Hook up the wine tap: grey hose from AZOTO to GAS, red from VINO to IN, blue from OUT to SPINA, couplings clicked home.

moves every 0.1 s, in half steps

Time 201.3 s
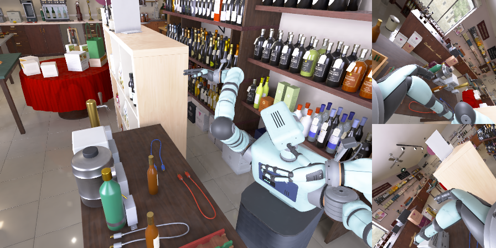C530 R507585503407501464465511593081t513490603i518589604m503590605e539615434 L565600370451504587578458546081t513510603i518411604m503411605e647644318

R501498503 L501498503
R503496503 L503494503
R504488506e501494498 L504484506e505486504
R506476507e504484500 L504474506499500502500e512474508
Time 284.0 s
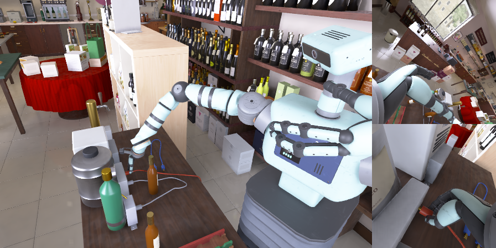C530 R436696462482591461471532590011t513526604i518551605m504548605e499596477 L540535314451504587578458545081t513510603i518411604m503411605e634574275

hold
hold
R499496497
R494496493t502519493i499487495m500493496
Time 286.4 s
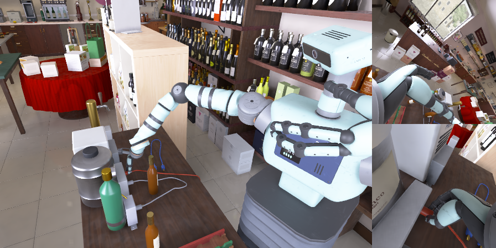C530 R434696461482591461470532590010t512528604i518551605m503549606e499597476 L540535314451504587578458546081t513510603i518411604m503411605e634574275

hold
hold
hold
hold
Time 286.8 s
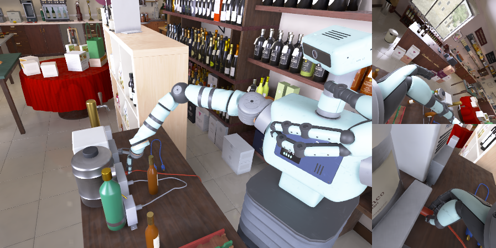C530 R434696461482591461470532590010t512528604i518551605m503549606e499597476 L540535314451504587578458545081t513510603i518411604m503411605e634574275

hold
hold
hold
hold
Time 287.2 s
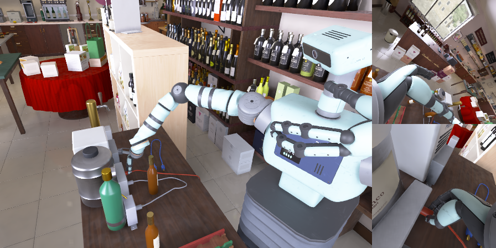C530 R434696461482591461470532590010t512528604i518551605m503549606e499597476 L540535314451504587578458545081t513510603i518411604m503411605e634574275

hold
hold
hold
hold
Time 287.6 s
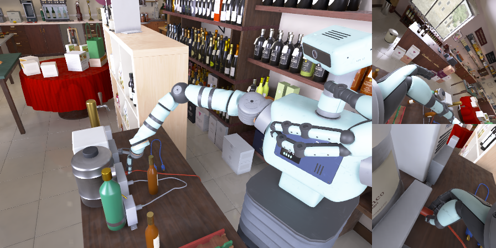C530 R434696461482591461470532590010t512528604i518551605m503549606e499597476 L540535314451504587578458545081t513510603i518411604m503411605e634574275

hold
Rt502522491
hold
hold
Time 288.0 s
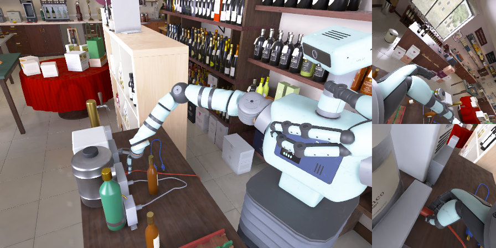C530 R434696461482591461470532590010t512528604i518551605m503549606e499597476 L540535314451504587578458545081t513510603i518411604m503411605e634574275

hold
hold
hold
hold
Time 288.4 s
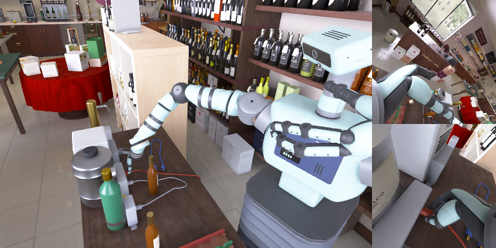C530 R434696461482591461470532590010t512528604i518551605m503549606e499597476 L540535314451504587578458545081t513510603i518411604m503411605e634574275

hold
hold
hold
hold
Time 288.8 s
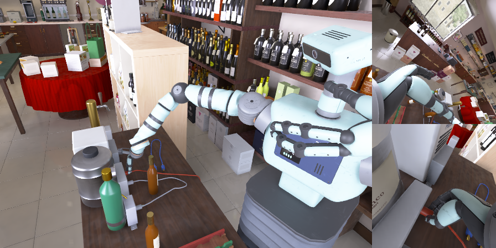C530 R434696461482591461470532590010t512528604i518551605m503549606e499597476 L540535314451504587578458545081t513510603i518411604m503411605e634574275

hold
hold
hold
hold
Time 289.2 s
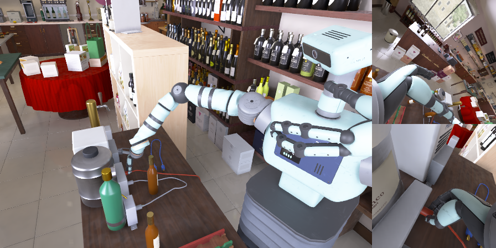C530 R434696461482591461470532590010t512528604i518551605m503549606e499597476 L540535314451504587578458545081t513510603i518411604m503411605e634574275

hold
hold
hold
hold
